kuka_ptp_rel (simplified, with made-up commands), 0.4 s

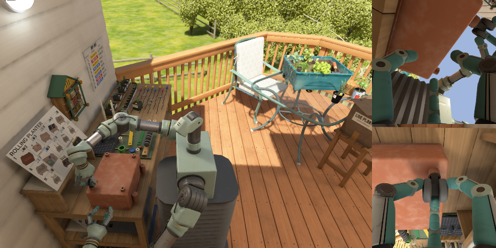R joints 103 8 -103 67 -112 107 -121, 580 -42 1000, 1 -9 -100, 81 -59 6, 35, tips 0 -26 145, 25 16 146, -17 11 144. L joints 35 28 -31 70 -82 97 -58, 497 81 902, -12 -99 -1, 86 -10 50, 62, tips 0 39 147, 34 -19 146, -34 -19 146. Torso joints 355. Base. Camera 110 756 1999, -5 -79 -61, -100 6 1

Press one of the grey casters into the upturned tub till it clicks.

R: PTP_REL {A1 1.93, A2 0.09, A3 0.06, A4 0.26, A5 0.79, A6 1.36, A7 -0.68}
R: GRIP(20.4)
L: PTP_REL {A1 -0.31, A2 0.17, A3 0.19, A4 0.77, A5 0.03, A6 -0.31, A7 0.39}
L: GRIP(62.1)
